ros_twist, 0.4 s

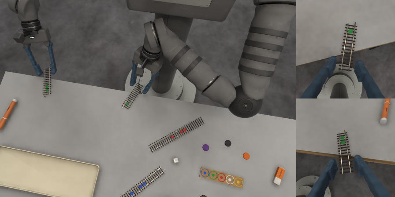R 264 -476 11, 67 18 -72, 27 -96 0, 40. L 271 -95 10, 39 -18 -90, -42 -91 0, 44. Camera 561 -25 838, -28 -3 -96, -15 99 1

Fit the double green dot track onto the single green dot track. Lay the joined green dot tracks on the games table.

right_twist: {linear: {x: 0.001, y: 0.000, z: -0.001}, angular: {x: 0.00, y: 0.01, z: 0.00}}
right_gripper: {position: 0.000}
left_twist: {linear: {x: 0.000, y: 0.000, z: 0.000}, angular: {x: 0.00, y: 0.00, z: 0.00}}
left_gripper: {position: 0.000}
